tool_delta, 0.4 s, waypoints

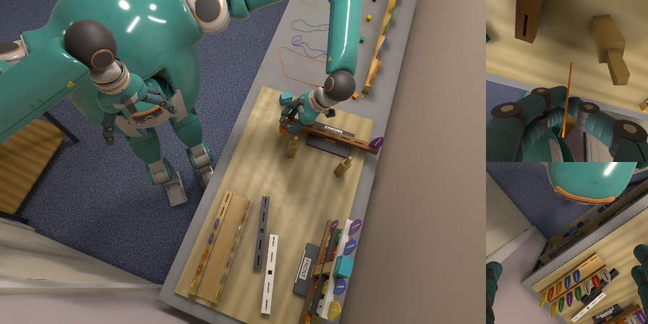R -229 605 337, 0 100 0, 82 0 57, 126, tips 0 -75 146, 12 74 147, -12 74 147. L 124 838 461, -43 90 7, -9 4 -100, 0, tips 0 7 145, 12 -6 147, -12 -8 146. Base. Camera 985, -1 93 37, 100 1 0

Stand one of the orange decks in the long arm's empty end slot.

L543444498517502531500t500487493i500511495m500509496 B500500500
